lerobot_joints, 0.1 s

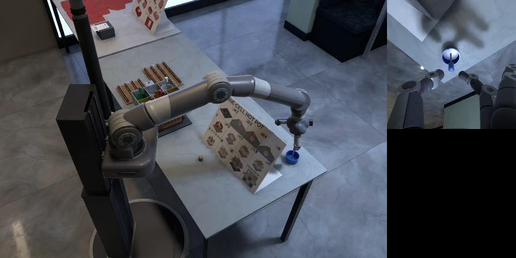R joints -17 66 -5 50 -15 64 -82, 826 187 943, 18 0 -98, 19 98 3, 33, tips 0 -30 176, 30 121 160, 0 27 178, -30 125 157. Torso joints 843. Base. Camera 334 -921 2199, -1 69 -73, 100 1 0
{"j1.pos": -16.8, "j2.pos": 66.0, "j3.pos": -5.2, "j4.pos": 49.9, "j5.pos": -14.7, "j6.pos": 63.6, "j7.pos": -82.3, "grip.pos": 22, "thumb_x.pos": 0.0, "thumb_y.pos": -29.5, "thumb_z.pos": 175.9, "index_x.pos": 30.3, "index_y.pos": 121.5, "index_z.pos": 159.9, "middle_x.pos": 0.0, "middle_y.pos": 27.2, "middle_z.pos": 178.3, "ring_x.pos": -30.3, "ring_y.pos": 124.6, "ring_z.pos": 156.9, "t1.pos": 843.1, "forward.pos": 0.0, "left.pos": 0.0, "turn_left.pos": 0.0}

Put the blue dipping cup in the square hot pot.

{"j1.pos": -16.9, "j2.pos": 66.5, "j3.pos": -5.1, "j4.pos": 50.1, "j5.pos": -14.6, "j6.pos": 62.7, "j7.pos": -81.9, "grip.pos": 22, "thumb_x.pos": 0.0, "thumb_y.pos": -29.7, "thumb_z.pos": 175.8, "index_x.pos": 30.3, "index_y.pos": 125.4, "index_z.pos": 155.9, "middle_x.pos": 0.0, "middle_y.pos": 27.1, "middle_z.pos": 178.2, "ring_x.pos": -30.3, "ring_y.pos": 124.1, "ring_z.pos": 157.4, "t1.pos": 842.9, "forward.pos": 0.3, "left.pos": 0.0, "turn_left.pos": 0.0}
